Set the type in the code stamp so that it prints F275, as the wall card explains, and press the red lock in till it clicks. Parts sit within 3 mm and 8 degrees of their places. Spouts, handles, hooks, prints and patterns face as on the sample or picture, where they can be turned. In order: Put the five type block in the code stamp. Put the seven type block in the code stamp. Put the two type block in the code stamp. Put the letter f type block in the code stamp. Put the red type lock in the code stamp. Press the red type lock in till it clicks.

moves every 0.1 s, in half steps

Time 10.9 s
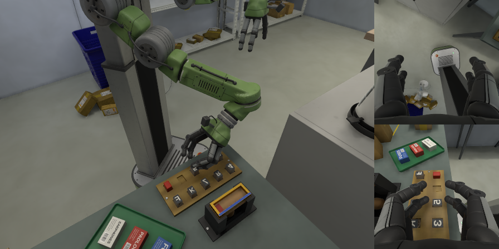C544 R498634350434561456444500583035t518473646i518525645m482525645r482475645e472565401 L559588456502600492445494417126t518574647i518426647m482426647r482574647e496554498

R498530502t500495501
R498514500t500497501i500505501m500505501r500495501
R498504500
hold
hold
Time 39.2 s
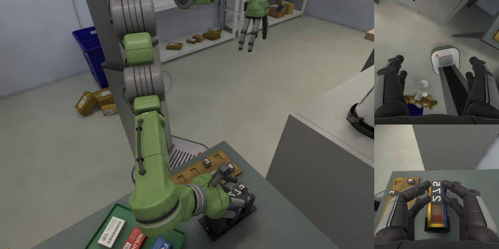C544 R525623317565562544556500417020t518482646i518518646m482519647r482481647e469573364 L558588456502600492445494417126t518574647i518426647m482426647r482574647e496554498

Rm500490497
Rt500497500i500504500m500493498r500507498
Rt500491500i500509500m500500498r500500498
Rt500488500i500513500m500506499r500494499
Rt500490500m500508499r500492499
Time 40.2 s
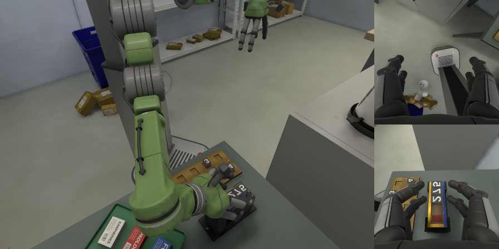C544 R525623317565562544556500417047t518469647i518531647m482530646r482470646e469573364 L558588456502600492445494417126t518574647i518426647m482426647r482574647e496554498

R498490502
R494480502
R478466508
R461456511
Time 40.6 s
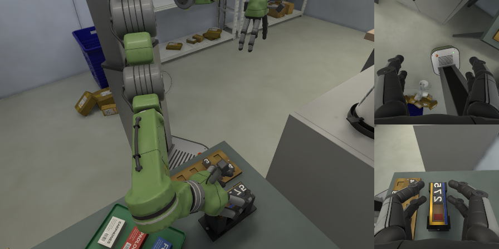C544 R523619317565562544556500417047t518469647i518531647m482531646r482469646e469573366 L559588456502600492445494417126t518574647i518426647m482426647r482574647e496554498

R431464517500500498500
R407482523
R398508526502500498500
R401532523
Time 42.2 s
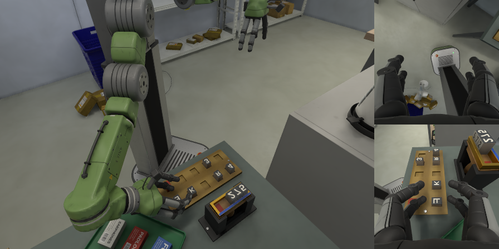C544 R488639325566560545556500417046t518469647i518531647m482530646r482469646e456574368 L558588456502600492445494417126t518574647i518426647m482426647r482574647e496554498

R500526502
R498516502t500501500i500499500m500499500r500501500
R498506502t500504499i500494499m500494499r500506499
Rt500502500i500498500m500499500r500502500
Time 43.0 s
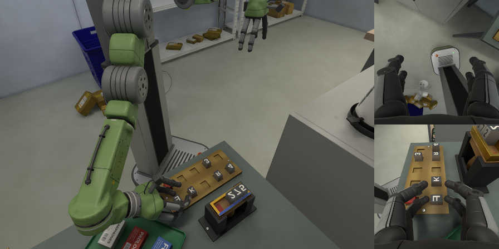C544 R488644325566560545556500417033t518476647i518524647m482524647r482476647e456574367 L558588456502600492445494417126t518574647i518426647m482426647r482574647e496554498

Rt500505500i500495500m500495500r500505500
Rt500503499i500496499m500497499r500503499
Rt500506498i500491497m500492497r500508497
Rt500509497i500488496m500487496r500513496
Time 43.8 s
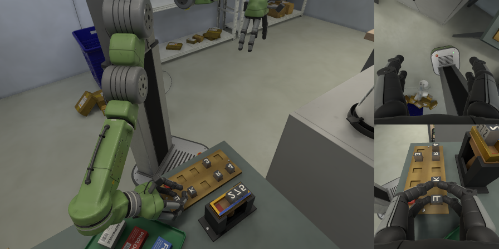C544 R488643325566560545556500417005t518487644i518509643m482519646r482481646e456574367 L558588456502600492445494417126t518574647i518426647m482426647r482574647e496554498

R500464502500502500500m500499500r500501500
R498448504498508498500m500498500r500502500
R500440504496516496500r500503500
R502438504494526494500m500497500
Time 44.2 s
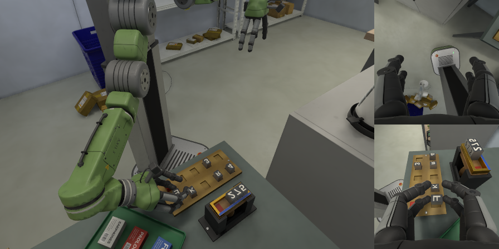C544 R488632325570561537548497413020t518482646i518518646m482520647r482480647e457574374 L558588456502600492445494417126t518574647i518426647m482426647r482574647e496554498

R506438504493532492500
R512438501491534491500m500496499r500504499e507512570
R520442495489534491500e511516567
R525446490487534491500m500496499
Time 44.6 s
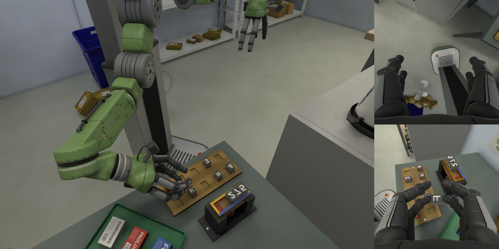C544 R492619323580559513524488404020t518482646i518518646m482520647r482480647e458576388 L558588456502600492445494417126t518574647i518426647m482426647r482574647e496554498

R531450486485534489500m500496499r500505499
R535456481485532487500
R539462479485530487500m500495498r500505498
R544468477483530485500
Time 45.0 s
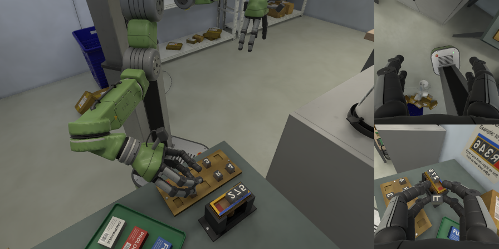C544 R500610318584552487500476403020t518482646i518518646m482520647r482481647e461578400 L558588456502600492445494417126t518574647i518426647m482426647r482574647e496554498

R548472474481530485500r500505498
R548478472481530483500m500494498
R548484470481528481500r500506498
R548492468482528479500
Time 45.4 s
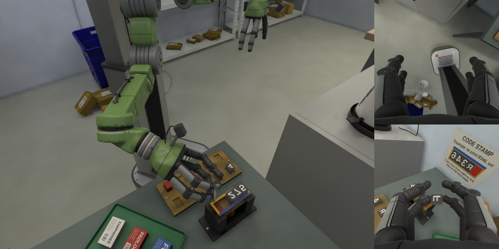C544 R511605311585538462476464410020t518482646i518518646m482519647r482481647e462580410 L558588456502600492445494417126t518574647i518426647m482426647r482574647e496554498

R548498468484528477500
R546500469486526477500m500494498
R544502471490526477500m500493498r500506498
R540504473496528474500r500507498
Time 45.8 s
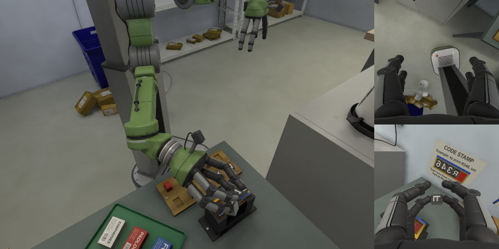C544 R521604303580520444453464420020t518482646i518518646m482519647r482481647e461581414 L558588456502600492445494417126t518574647i518426647m482426647r482574647e496554498

R536504475500530476500
R532502478504530478500
R529502480507530479500
R523502486507532479500m500492498
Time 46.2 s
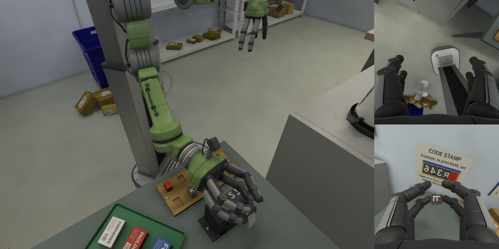C544 R527604297568509427431476432020t518482646i518518646m482519647r482481647e459582414 L558588456502600492445494417126t518574647i518426647m482426647r482574647e496554498

R515500491507530481500
R508500495507522487500r500508498
R502500500505516492500
R500498502502512494500m500492498
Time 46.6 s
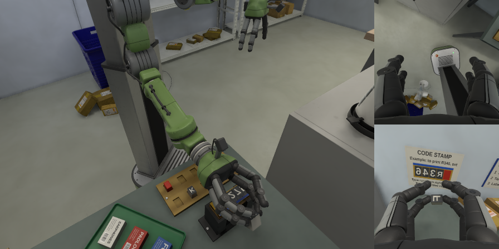C544 R529604296556507418419485443020t518482646i518518646m482519647r482481647e457584414 L558588456502600492445494417126t518574647i518426647m482426647r482574647e496554498

R500500502502510496500
R500504500506510496500
R500502502504510496500r500509497
R500494504503516492500m500491497
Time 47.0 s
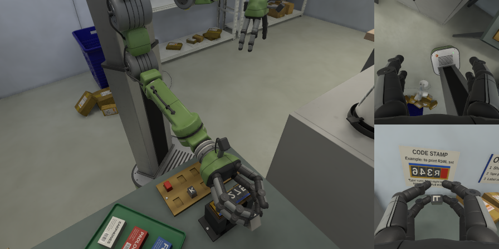C544 R529605296551508414415489448020t518482646i518518646m482519647r482481647e456585414 L558588456502600492445494417126t518574647i518426647m482426647r482574647e496554498

R498494504505526486500
R495496508507530483500
R493498513509532483500
R491498515511532483500
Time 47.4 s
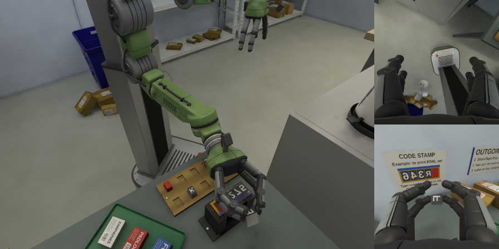C544 R527604298530508405405503470020t518482646i518518646m482519647r482481647e455586412 L559588456502600492445494417126t518574647i518426647m482426647r482574647e496554498

R489500519511532483500r500510497
R487502521511532483500m500490497
R487502521513530483500
R485502521515530483500
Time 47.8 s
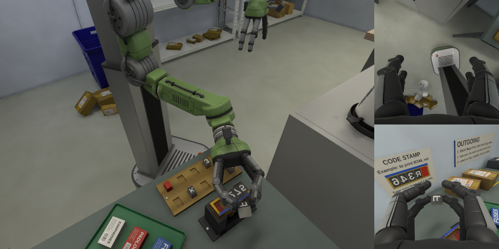C544 R524605302509515402402517493020t518482646i518518646m482519647r482481647e456586409 L559588456502600492445494417126t518574647i518426647m482426647r482574647e496554498

R485504521515530483500
R485504521515532485500
R485506521517532489500
R485508521519530491500
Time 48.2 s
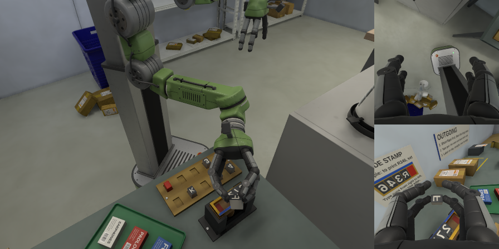C544 R521607307489526404405527518020t518482646i518518646m482519647r482481647e460586406 L559588456502600492445494417126t518574647i518426647m482426647r482574647e496554498

R485508519520530493500r500511496
R487508517520532493500m500489496
R489508515520534493500
R489510515520534495500
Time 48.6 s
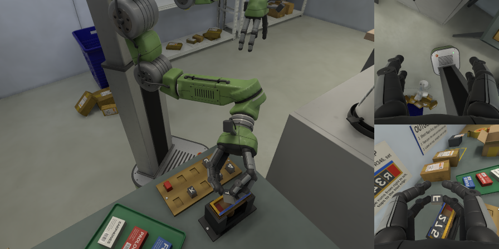C544 R518609311469541414414527544020t518482646i518518646m482519647r482481647e468586401 L559588456502600492445494417126t518574647i518426647m482426647r482574647e496554498

R491512513518532497500
R493512509518532497500
R494514504518534495500
R496514502516534495500
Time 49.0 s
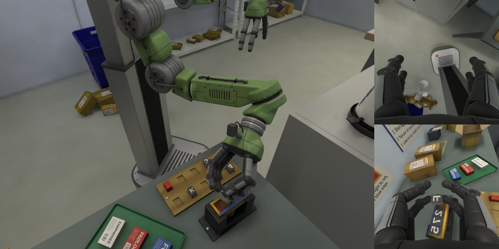C544 R516613313451552430429523566020t518482646i518518646m482519647r482481647e478584395 L559588456502600492445494417126t518574647i518426647m482426647r482574647e496554498

R498514500516534497500
R500516500514530497500r500512496
R498516500510522495500m500488496
R498514500506514498500
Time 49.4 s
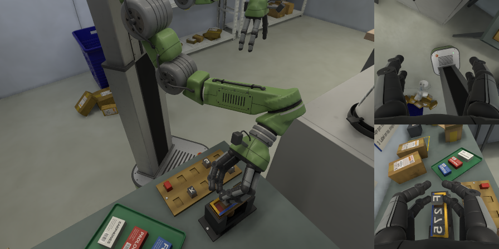C544 R516616313441558444443518580020t518482646i518518646m482519647r482481647e488581389 L559588456502600492445494417126t518574647i518426647m482426647r482574647e496554498

R498510500
R498504500
hold
R498500502
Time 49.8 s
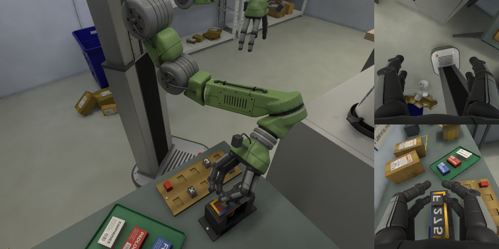C544 R516618313439559447445517582020t518482646i518518646m482519647r482481647e489580388 L558588456502600492445494417126t518574647i518426647m482426647r482574647e496554498

hold
hold
hold
R500504502m500487495
R502508504r500513496
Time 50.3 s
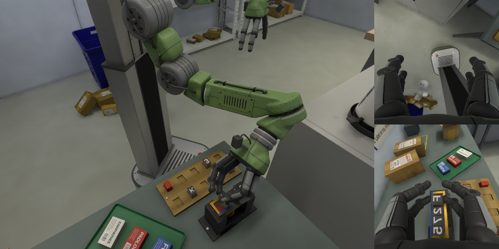C544 R516619313439559447445517582020t518482646i518518646m482519647r482481647e489580388 L559588456502600492445494417126t518574647i518426647m482426647r482574647e496554498

R500508504
R498506504
R496504504502500500500
R496502504504500502500
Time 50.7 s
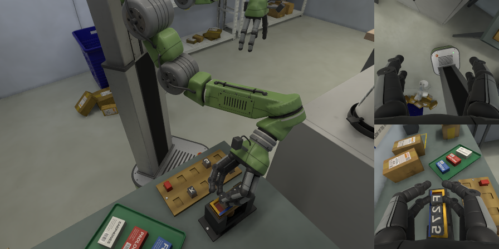C544 R516620313440559447445517582020t518482646i518518646m482518646r482481647e489580388 L559588456502600492445494417126t518574647i518426647m482426647r482574647e496554498

R500502500508500505500
R504502498513500509500
R506506496517500511500r500514496
R506508496517500511500
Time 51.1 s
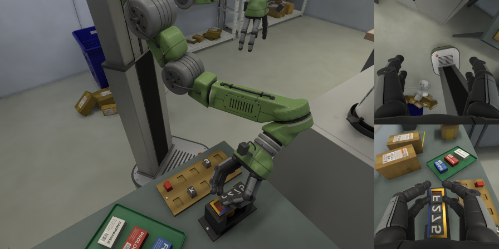C544 R517622313435560453444504583020t518482646i518518646m482518646r482481647e493578385 L559588456502600492445494417126t518574647i518426647m482426647r482574647e496554498

R504508498511500507500
R502504500504500502500r500514495
R500500502
R500498502m500487496
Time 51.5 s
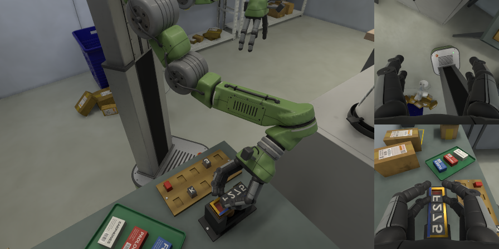C544 R518623312434560455444500583020t518482646i518518646m482519646r482481647e495576383 L559588456502600492445494417126t518574647i518426647m482426647r482574647e496554498

Rr500515495
hold
hold
Rt500496500i500503500m500490496r500511495
Rt500491501i500509501m500496497r500504496
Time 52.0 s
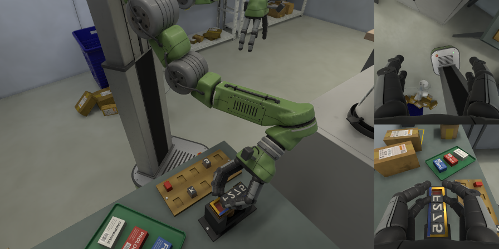C544 R518623312434560455444500583021t518481646i518519646m482519647r482481647e495576383 L559588456502600492445494417126t518574647i518426647m482426647r482574647e496554498

Rt500487500i500513500m500503497r500498496
Rt500490500m500504497r500496497
Rm500506499r500494499
Rm500507501r500492501
